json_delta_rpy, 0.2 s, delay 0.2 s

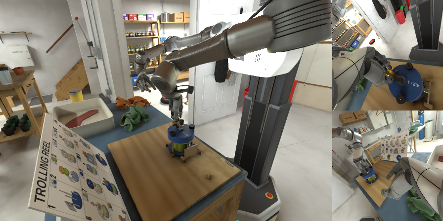R 537 -300 213, -41 71 -57, 87 50 0, 21, tips 14 25 134, 17 77 135, 7 47 80, -11 44 71. L 542 13 168, -1 1 -100, 65 76 0, 21, tips 15 -32 135, 26 -69 136, 6 -69 136, -11 -44 72. Base. Camera 852 559 498, -39 -82 -43, -89 44 -4

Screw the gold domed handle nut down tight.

{"left": {"position": {"x": 0.3, "y": -0.3, "z": -0.2}, "rotation": {"roll": -0.1, "pitch": -0.2, "yaw": -2.5}, "grip": 0.04, "thumb": {"thumb_x": 1.1, "thumb_y": -4.9, "thumb_z": -0.7}, "index": {"index_x": -0.5, "index_y": 1.1, "index_z": 0.0}, "middle": {"middle_x": 0.0, "middle_y": 1.5, "middle_z": -0.4}, "ring": {"ring_x": 0.0, "ring_y": 0.0, "ring_z": -1.6}}}
